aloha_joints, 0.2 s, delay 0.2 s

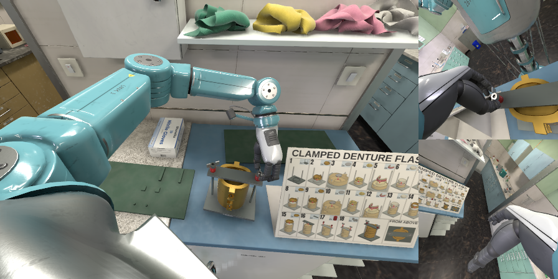R joints 68 108 -14 110 110 -99 15, 251 -468 548, 0 0 -100, 100 1 0, 96, tips 15 -12 123, 21 106 124, 4 106 125. L joints 87 36 -99 82 126 -73 -88, 428 140 202, 0 0 -100, 56 83 0, 24, tips 19 -27 125, 23 -66 126, 6 -66 125. Torso joints 486. Base. Head 40 44. Camera 86 52 637, 55 46 -70, 64 -77 0
[1.523, 0.632, -1.720, 1.430, 2.197, -1.282, -1.528, 0.25, 0.019, -0.027, 0.125, 0.023, -0.066, 0.126, 0.006, -0.066, 0.125, 1.188, 1.877, -0.250, 1.927, 1.928, -1.734, 0.263, 1.00, 0.015, -0.012, 0.123, 0.021, 0.106, 0.124, 0.004, 0.106, 0.125, 0.486, 0.000, 0.000, 0.000, 0.699, 0.769]

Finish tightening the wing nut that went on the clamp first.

[1.515, 0.491, -1.722, 1.271, 2.188, -1.526, -1.858, 0.21, 0.012, -0.030, 0.124, 0.024, -0.065, 0.125, 0.006, -0.065, 0.125, 1.204, 1.882, -0.274, 1.937, 1.928, -1.724, 0.264, 1.00, 0.015, -0.012, 0.123, 0.021, 0.106, 0.124, 0.004, 0.106, 0.125, 0.489, 0.000, 0.000, 0.000, 0.699, 0.769]
